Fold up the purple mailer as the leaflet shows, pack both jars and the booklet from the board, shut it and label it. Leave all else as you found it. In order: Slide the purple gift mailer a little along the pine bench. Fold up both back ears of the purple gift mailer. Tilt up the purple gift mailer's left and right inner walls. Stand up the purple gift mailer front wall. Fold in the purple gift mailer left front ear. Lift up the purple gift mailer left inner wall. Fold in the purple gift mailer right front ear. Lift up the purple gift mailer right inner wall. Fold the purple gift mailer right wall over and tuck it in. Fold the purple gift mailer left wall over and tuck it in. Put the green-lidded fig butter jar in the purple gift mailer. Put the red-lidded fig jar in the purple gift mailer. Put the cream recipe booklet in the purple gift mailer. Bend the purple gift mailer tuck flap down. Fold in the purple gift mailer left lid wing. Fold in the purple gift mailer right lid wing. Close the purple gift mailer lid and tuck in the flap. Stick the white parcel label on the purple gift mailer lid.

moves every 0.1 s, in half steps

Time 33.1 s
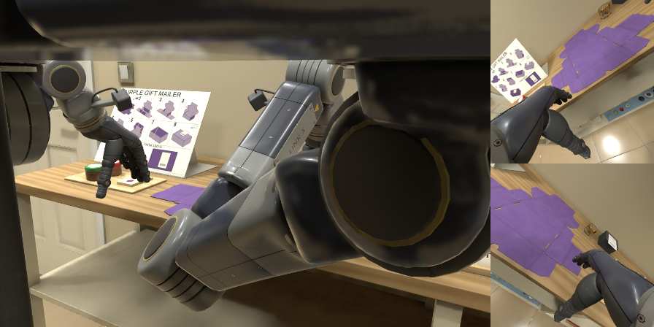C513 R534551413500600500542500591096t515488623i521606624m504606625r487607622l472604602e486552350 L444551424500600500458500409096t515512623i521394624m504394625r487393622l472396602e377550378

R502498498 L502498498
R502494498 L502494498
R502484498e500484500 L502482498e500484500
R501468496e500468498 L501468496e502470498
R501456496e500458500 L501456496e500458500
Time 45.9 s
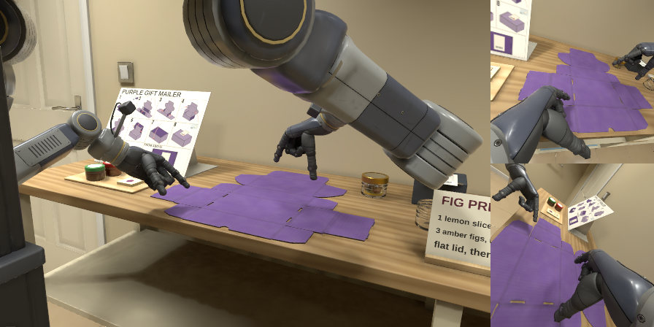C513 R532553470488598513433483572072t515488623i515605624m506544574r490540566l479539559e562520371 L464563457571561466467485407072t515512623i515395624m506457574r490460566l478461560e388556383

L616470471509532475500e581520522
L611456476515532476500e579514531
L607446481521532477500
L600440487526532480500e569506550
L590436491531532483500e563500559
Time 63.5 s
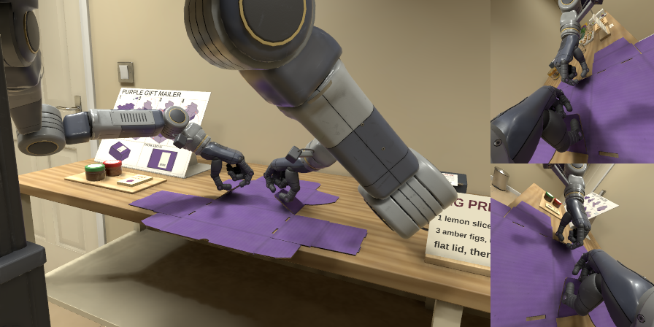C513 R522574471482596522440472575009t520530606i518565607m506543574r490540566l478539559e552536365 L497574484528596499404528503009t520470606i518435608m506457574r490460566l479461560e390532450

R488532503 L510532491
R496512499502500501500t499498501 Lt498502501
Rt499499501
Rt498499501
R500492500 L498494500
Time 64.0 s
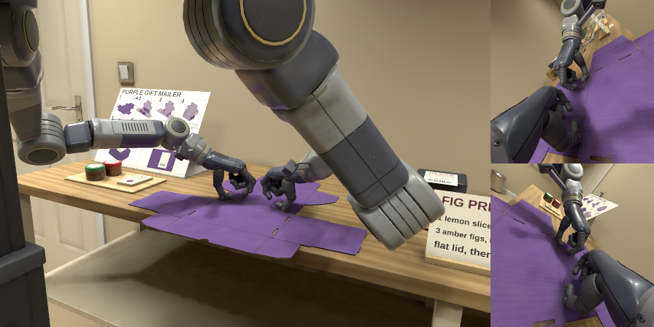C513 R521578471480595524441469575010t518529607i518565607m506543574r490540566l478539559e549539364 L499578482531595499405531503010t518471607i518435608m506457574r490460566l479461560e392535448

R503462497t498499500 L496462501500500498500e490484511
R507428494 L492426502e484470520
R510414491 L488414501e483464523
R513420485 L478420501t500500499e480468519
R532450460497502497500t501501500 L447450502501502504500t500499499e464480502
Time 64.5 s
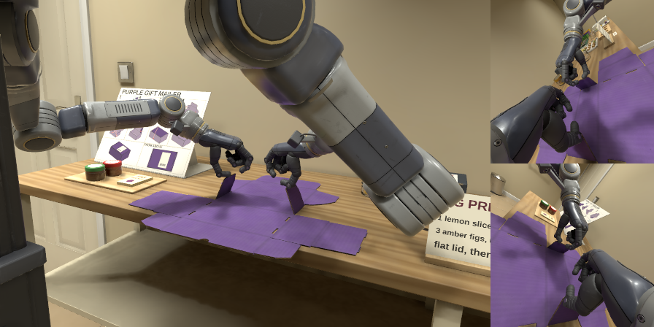C513 R523561470481595524441469575011t517528607i518565607m506543574r490540566l478539559e555533364 L496561483531595499405531503011t517472607i518435608m506457574r490460566l479461560e387528452

R552480434495504495500e520494446 L417480503502504508500e449492483
R561496420493504496500e513498433 L402496500500504508500e442498472
R564500415493504496500e507502433 L395500500500504508500e441498469
R565502417493506496500e503502434 L393502500500504508500e445496468
R565504417491506496500 L394504502500506510500e449494467
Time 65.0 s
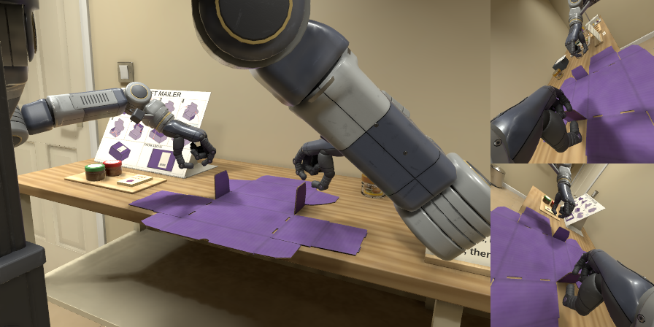C513 R540559449486597520444476579010t517529607i518565607m506543574r490540566l478539559e558533345 L469559484524597499403524507010t517471607i518435608m506457574r490460566l479461560e371527444

R565502417491504496500 L394504502500506510500e453492468
R565502419493504496500 L396504502500506510500e455490467
R560508424492504494500 L404508502500504508500e463490472
R554518432492504494500 L414516502500504508500
R540534452 L436534501499504506500
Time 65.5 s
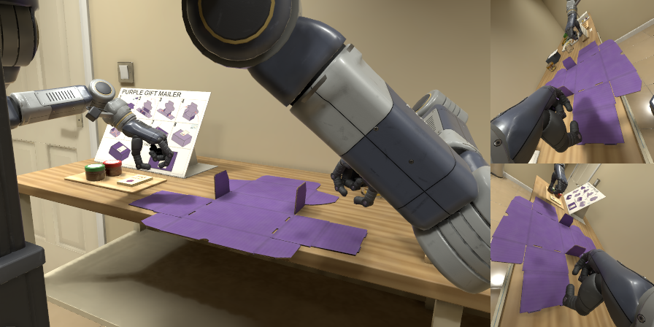C513 R557561428492599514447484583010t517529607i518565607m506543574r490540566l478539559e556533330 L442561485516599499402516511010t517471607i518435608m506457574r490460566l479461560e359525435

R524552470496502499500 L461552501
R511566485 L482568500499500502500
R503568495500500500500 L496570499e512520489
R500544498 L500544498
R500514498
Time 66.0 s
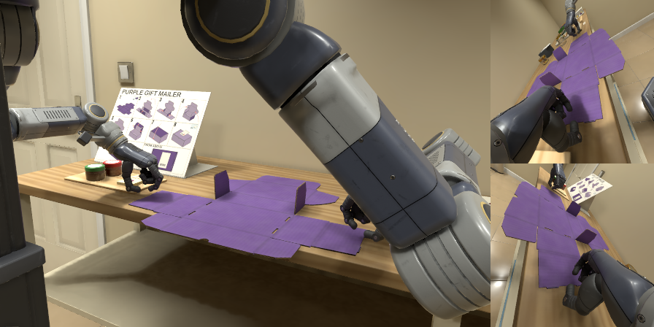C513 R561576424492599512447485584010t517529607i518565607m506543574r490540566l478539559e550538328 L437577485515599498402515512010t517471607i518435608m506457574r490460566l479461560e360530430

hold
R498498499
hold
hold
L500500500
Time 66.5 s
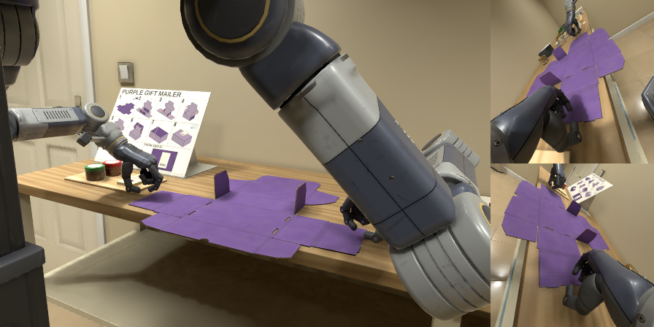C513 R560577424492599512447485584010t517529607i518565607m506543574r490540566l478539559e550538328 L437577485515599498402515512010t517471607i518435608m506457574r490460566l479461560e360530430

hold
L500498500
hold
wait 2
R501516504 L502516501
R502530508 L507532504
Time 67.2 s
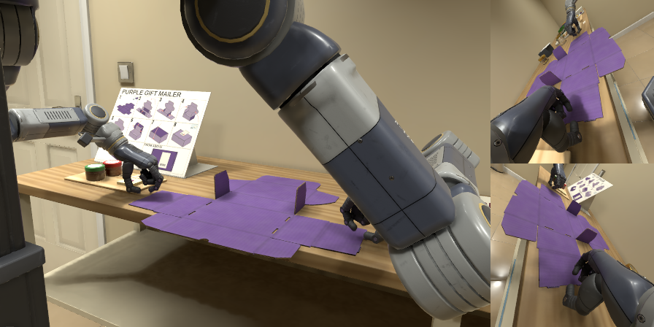C513 R561578424492599513447485584010t517529607i518565607m506543574r490540566l478539559e550538329 L437578486515599498402515512010t517471607i518435608m506457574r490460566l479461560e361530431

R496524507 L511524502
R491508506 L512506497
R487500505 L511500493
R484496504t500500499e504498499 L512498491
R484482504 L512484491
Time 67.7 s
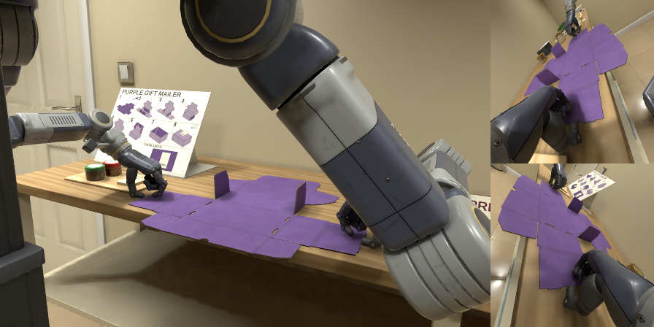C513 R559581426493599512447486584012t515527608i518565607m506543574r490540566l478539559e549539330 L439581486514599498402514511012t516473607i518435608m506457574r490460566l479461560e362532431

R485466506t503503498 L514466491
R481458507 L516456488t502496497e492484510
R475458508t504505497 L519456485t503495496e492484510
R472460511 L525460482t503494496e498488511
R466464514t505506497 L530464481t504494496e502492510
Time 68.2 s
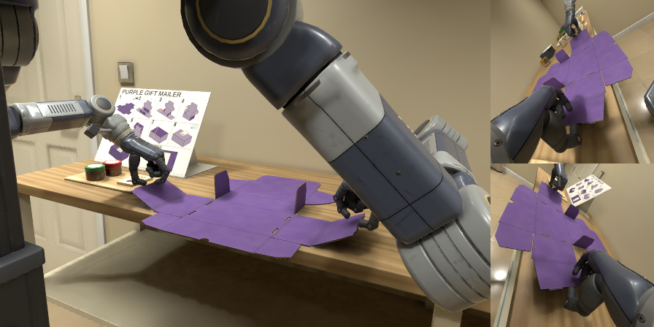C513 R557570427493599513447486584013t515526607i518565607m506543574r490540566l478539559e552536330 L442570485514599499402514511013t515474607i518435608m506457574r490460566l479461560e361528434

R462470515t506506497 L534470480t504493497e505494511
R464478515 L534478480t504494497e505496511
R476490510t505504499 L523488484t504495500
R486498503
Rt503501502 Lt502499503
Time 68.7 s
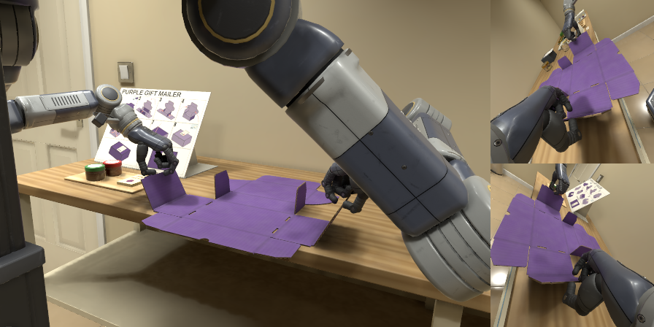C513 R551565430492599512447485584007t519532602i518565607m506543574r490540566l478539559e554535331 L448565482514599498402515512007t518468602i518435608m506457574r490460566l479461560e361526436

hold
Rt502498504 Lt501501504
R503508495t502497505 L495508497t501502504
R519516485t501496506 L479518505t501503504
R532518478t501495506 L464520513t502503504
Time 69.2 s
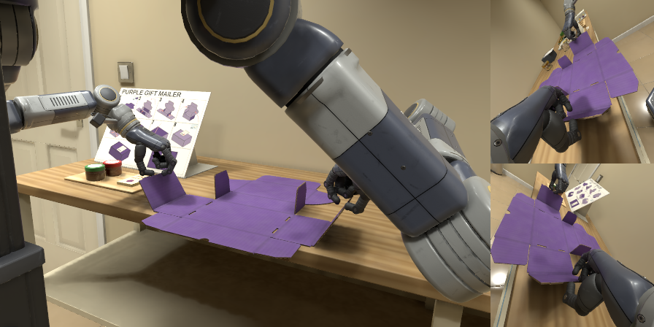C513 R554565429492599513447485584008t519532605i518565607m506543574r490540566l478539559e554535331 L445566483515599498402515512008t518469605i518435608m506457574r490460566l479461560e361527435

R534506478t501496504 L462504515
R522486480495500497500t500498501 L478484509502504501500t500508501i499494500
R488472482482500494500t498500498 L513470493504516507500t497511500i498489500
R459468483471498490500t498501498e541456515 L543466482503526512500t498504499i499496500e520462557
R451468485467498489500e547450526 L554464477503530512500t497508500i498492501e531458563
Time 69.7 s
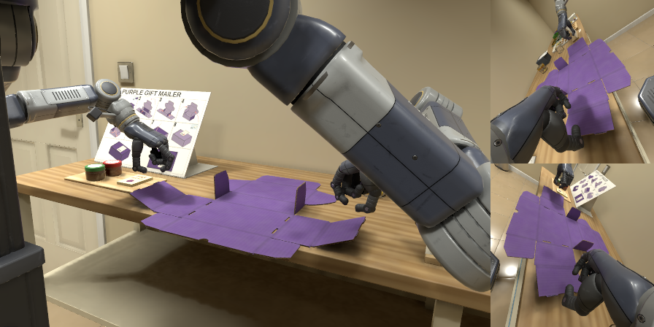C513 R555563424495600504447494584011t518528608i518565607m506543574r490540566l478539559e558530331 L443563484511599498403511520022t518479608i517427608m506457574r490460566l479461560e362522440

R451470485465498490500 L558468476505530511500t498505499i499495500e539464561
R449470483465496490500 L560476474505528511500t498510507i499487511e546468555
R447474484471500488500 L563484473502522510500t499503503i499497503e550476548
R445488484480512484500 L567498472501514506500t500506508i500492510e552490537
R441504485488522482500 L571510471t500511511i500488510e552500529
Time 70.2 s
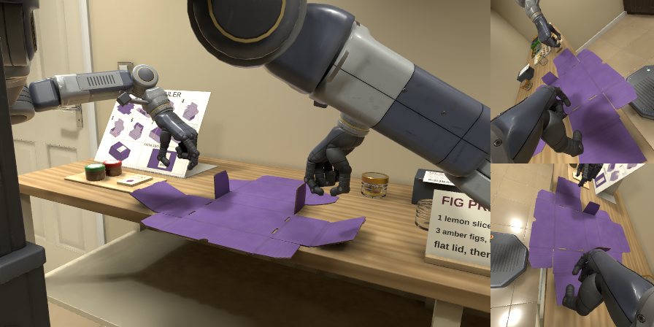C513 R540556419507596472450528582011t518528607i518565607m506543574r490540566l478539559e567519341 L462557477500600500410500544037t515488613i515417616m506457574r490460566l479461560e374515454

R440510487492526481500 L575520468500502500500t499515511i500485509e553508523
R440512487493526479500 L579528469t500511506e556512520
R440512487493526479500 L580530471t502505502e557512517
R442512491497528480500 L572528473t501503500e554510512
R448508496507530484500 L554524477t499502500e545510508
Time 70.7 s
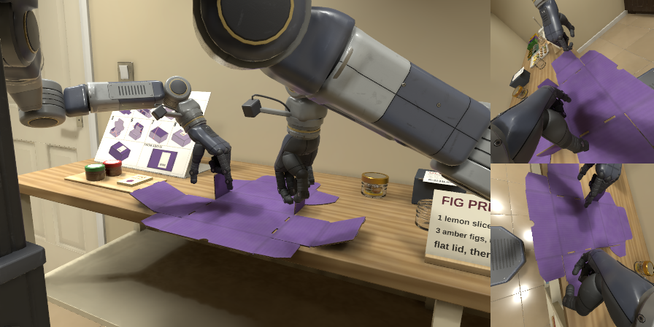C513 R525559416518591463478540589011t518528607i518565607m506543574r490540566l478539559e567519351 L483564469499600499411500545059t516504625i515401625m506457574r490460566l479461560e389517460

R451504501514530489500 L537518483e531508503
R451502503518528490500 L519512492e516506500
R451502501518528490500 L507508496
R451504501518528490500 L500506500
R453506503519528492500 L500506500
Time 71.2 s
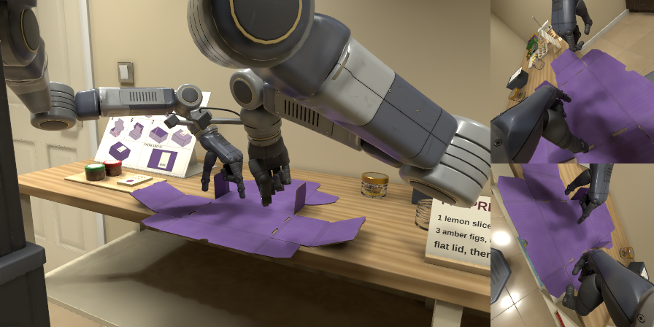C513 R512560417519594473507526596011t518528607i518565607m506543574r490540566l478539559e562524362 L489568468500600500411500545061t515505624i515401625m506457574r490460566l479461560e394519460

R455510502522526497500 L500506500
R457514502525522502500 L500506498
R459516501528522506500 L501504498
R459516499529522508500 L501504498
R459518499529520508500e476526504 L500506500
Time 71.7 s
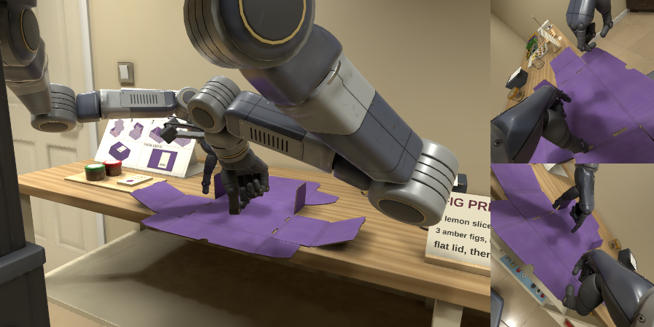C513 R500564419513599492529504596011t518528607i518565607m506543574r490540566l478539559e555533366 L489569468500600500411500545061t515505624i515401625m506457574r490460566l479461560e394519460

R459518501529520508500e475524506 L500506500
R459520501527520508500 L500506500
R463528500524518507500 L500506498
R477544499515510503500 L501506498
R489548498506504501500 L501504498
